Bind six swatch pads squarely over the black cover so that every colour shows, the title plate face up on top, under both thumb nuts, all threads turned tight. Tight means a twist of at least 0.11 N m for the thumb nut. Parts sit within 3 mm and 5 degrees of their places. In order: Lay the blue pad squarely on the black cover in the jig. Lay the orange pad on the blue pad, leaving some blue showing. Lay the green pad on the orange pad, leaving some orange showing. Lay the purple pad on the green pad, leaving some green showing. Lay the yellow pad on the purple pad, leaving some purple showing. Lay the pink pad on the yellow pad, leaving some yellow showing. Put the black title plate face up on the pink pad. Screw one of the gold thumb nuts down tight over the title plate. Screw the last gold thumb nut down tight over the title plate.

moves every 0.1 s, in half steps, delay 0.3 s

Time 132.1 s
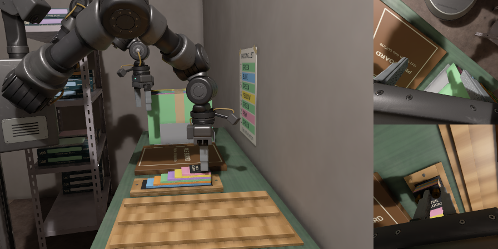C510 R508566449500600500496500400021e466463416 L456536544500600500457500591110e401438574

R500500500500382500500e501498502
R500500500500384500500
R500500500500394500500e501504496
R500500500500432500500
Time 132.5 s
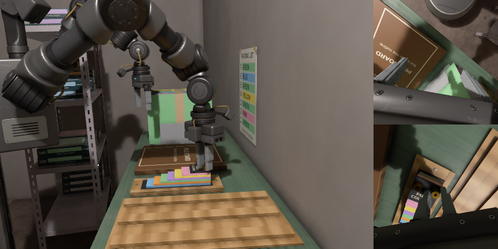C510 R508566449500600500572500430021e465459419 L456536544500600500457500591110e401438574

R498500501500472500500
hold
R500498500500500500479
hold
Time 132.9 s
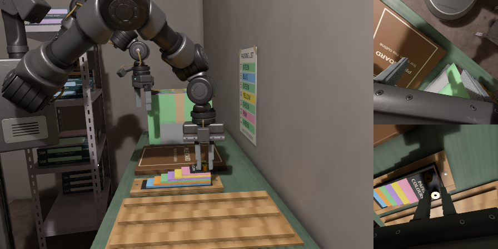C510 R508566449500600500600500492021e466460419 L456536544500600500457500591110e402438574

R500500500
hold
R500500500500502500500
R500500500500516500500
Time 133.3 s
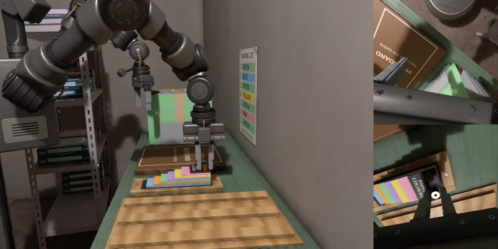C510 R508566449500600500600500494015e466459419 L456536544500600500457500591110e401438574

R500500500500536500500
R500500500500572500500
R498500501500600500500
R498500501500616500500e504522482
